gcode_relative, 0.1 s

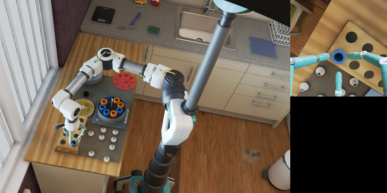R 536 -43 123, 0 0 -100, -10 -99 0, 46, tips 0 -30 199, 26 14 199, -25 14 199. Base. Camera 388 828 1610, -14 -62 -77, -99 5 14

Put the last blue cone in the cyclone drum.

G91 G1 X0.4 Y0.8 Z-7.4 A0.0 B0.0 C0.0 S45.8
